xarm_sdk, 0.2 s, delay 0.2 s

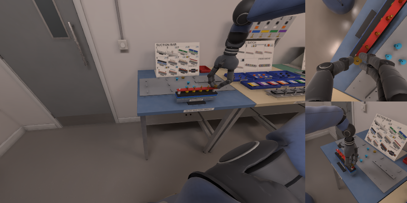R 441 -664 107, -1 -1 -100, 99 15 -1, 13, tips 0 -18 176, 15 17 177, -15 20 177. Base. Camera 127 -47 428, 69 -36 -63, -47 -88 0
arm.set_servo_cartesian([440.9, -664.5, 106.9, -179.6, 0.3, 98.7])
arm.set_gripper_position(74)
arm.move_thumb(0.0, -17.8, 176.3)
arm.move_index(15.2, 16.6, 177.4)
arm.move_middle(-15.2, 19.6, 177.3)
base.move(0.0, 0.0, 0.0)

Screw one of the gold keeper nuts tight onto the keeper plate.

arm.set_servo_cartesian([442.1, -665.3, 107.0, -179.8, 0.3, 74.1])
arm.set_gripper_position(0)
arm.move_thumb(0.0, -0.5, 169.0)
arm.move_index(15.2, 3.7, 172.7)
arm.move_middle(-15.2, 6.6, 172.5)
base.move(0.0, -0.1, 0.0)
